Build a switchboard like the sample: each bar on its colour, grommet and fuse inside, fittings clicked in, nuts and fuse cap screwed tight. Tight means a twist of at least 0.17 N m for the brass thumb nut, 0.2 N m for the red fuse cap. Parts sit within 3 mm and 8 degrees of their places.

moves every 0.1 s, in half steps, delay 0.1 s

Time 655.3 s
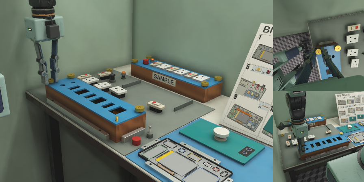C522 R433576475500600501575499566021e407431437

R499500502500616500500
R500502500500616500500
R500500500500610500500
R500500500500568500500
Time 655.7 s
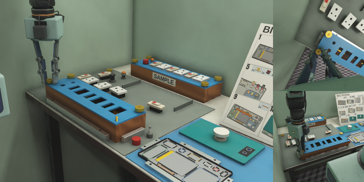C522 R432576475501600501599500484021e398433440

R500500500500524500500
R500500500500504500500
hold
R500500500500500500510
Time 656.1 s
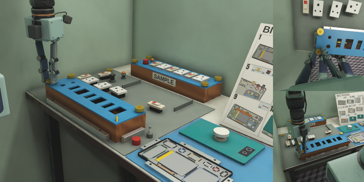C522 R432576475501600501589500455021e394434441

R500500500500500500508
hold
hold
R500500500500490500500
